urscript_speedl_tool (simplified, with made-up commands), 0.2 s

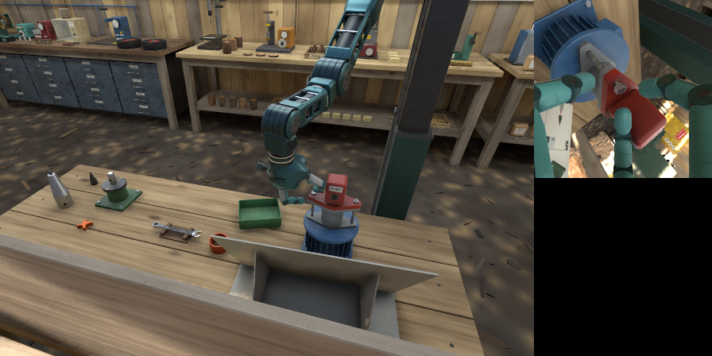R 116 473 641, 59 74 32, 68 -67 31, 40, tips 0 -41 148, 24 14 147, -15 8 141. Base. Camera 692, -1 56 83, 100 1 0

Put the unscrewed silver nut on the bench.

speedl(in_tool([-0.004, 0.000, 0.002, 0.65, -0.16, 1.00]), a=5)
rq_move(187)
set_thumb([0.000, 0.038, -0.027])
set_index([-0.018, -0.010, -0.012])
set_middle([0.000, 0.000, 0.000])
set_base([0.000, 0.000, 0.00])
